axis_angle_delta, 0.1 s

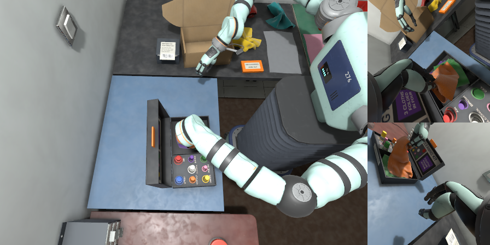R 494 -156 161, 11 8 -99, 81 56 14, 22, tips 13 22 104, 18 57 105, 4 56 105. L 556 128 161, -2 21 -98, -4 98 21, 0, tips 12 -34 104, 19 -41 105, 4 -34 103. Base. Camera 601 379 870, -2 -39 -92, -100 1 2

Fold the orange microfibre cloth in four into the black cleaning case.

right position: 0.0 0.0 0.0; gripper: 2.3; thumb: 0.0 0.0 0.0; index: 0.0 0.1 0.0
left position: 0.0 1.2 1.0; rotation: -0.61 0.03 -0.79 6.9; gripper: 0.0; thumb: 0.4 -2.2 -1.1; index: -0.3 1.7 -0.8; middle: 0.0 0.4 -0.2
base: 0.0 0.0 0.0
